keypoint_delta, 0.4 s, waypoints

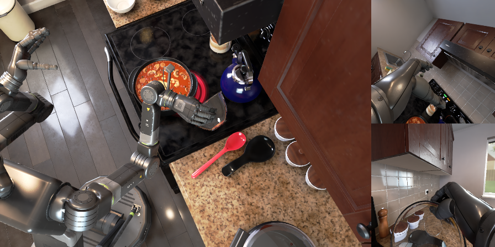R 50 1026 438, 87 49 -3, 34 -64 -69, 0, tips 10 40 123, 20 51 124, 4 55 124, -12 56 121, -28 54 109. L -459 818 564, 96 2 28, 26 33 -91, 96, tips 15 12 123, 21 -106 124, 4 -106 125, -13 -107 122, -28 -104 102. Camera 1344, -4 93 36, 100 4 0

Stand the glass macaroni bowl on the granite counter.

R557496427485519513485526497t505529485i500485492m500497498r501494498l500500500 L500500500500499500500499500
